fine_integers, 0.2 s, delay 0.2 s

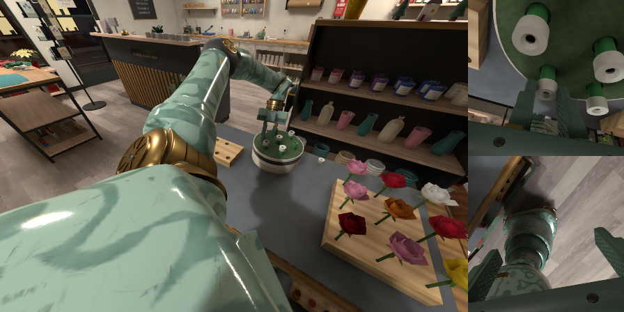R 352 -212 302, 0 0 -100, 0 -100 0, 110. L 404 513 128, -32 -35 -88, 75 -66 -1, 24. Base. Head 70 43. Camera 100 76 511, 25 69 -67, 94 -34 0
35229,-21209,30239,-31391,40,1,11000,40387,51341,12755,26128,11821,-6691,2387,0,0,0,12189,7420

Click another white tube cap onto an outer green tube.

35372,-21042,30214,-31407,41,23,11000,40342,51469,12212,26176,11843,-6667,0,0,-1,0,12173,7421
